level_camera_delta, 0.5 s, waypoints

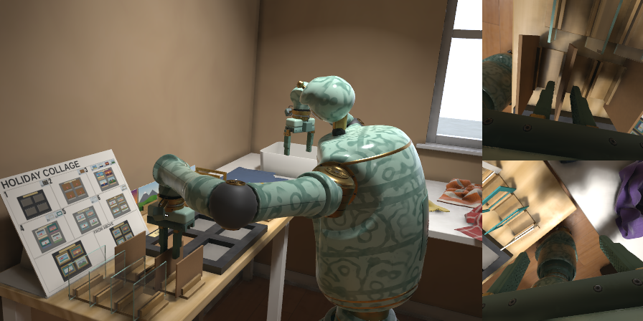R 235 369 1693, 1 100 0, 76 0 65, 110. L -150 516 1082, 0 100 -1, -91 0 42, 26. Base. Camera 605, 1 24 97, 100 -6 0

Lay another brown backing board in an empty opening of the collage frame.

R500500500 L499497500500500500474
